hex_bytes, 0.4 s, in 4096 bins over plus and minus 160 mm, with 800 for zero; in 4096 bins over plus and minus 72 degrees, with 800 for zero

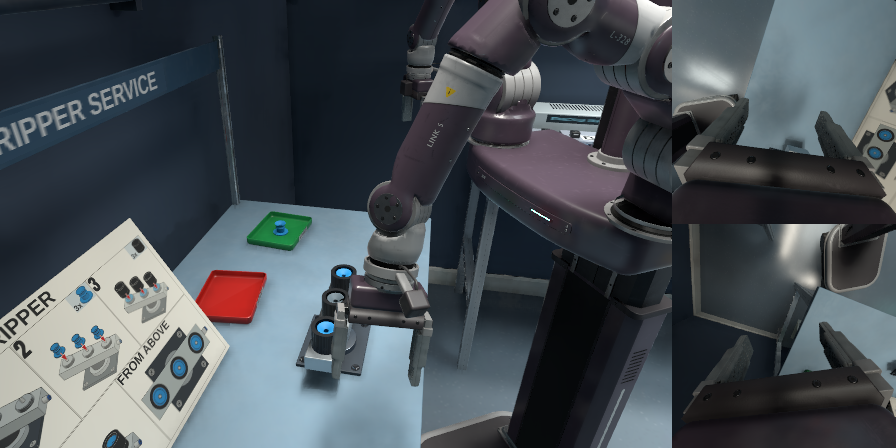R 224 385 1283, 0 100 0, 31 0 -95, 94. L 55 472 445, -11 95 -29, -99 -12 1, 94. Base. Camera 638, 0 49 87, 100 0 0

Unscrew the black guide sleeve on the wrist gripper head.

8037F9803800800800000292A36693854726993000800800800
